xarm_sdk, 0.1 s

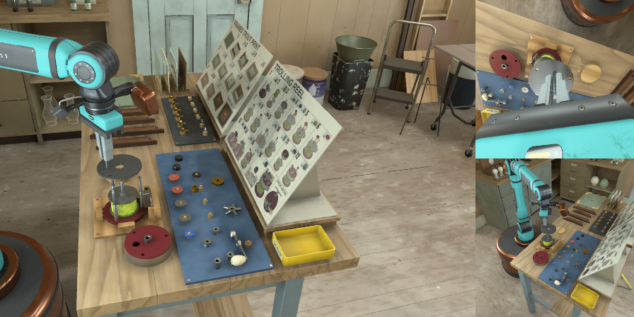R 408 -383 171, 0 0 -100, -16 99 0, 7. Camera 113 -1252 742, 53 65 -54, 80 -60 6
arm.set_servo_cartesian([408.4, -382.8, 170.6, 179.8, 0.3, -171.1])
arm.set_gripper_position(57)

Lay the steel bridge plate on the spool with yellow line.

arm.set_servo_cartesian([402.1, -402.2, 164.2, 180.2, 0.0, -171.0])
arm.set_gripper_position(3)
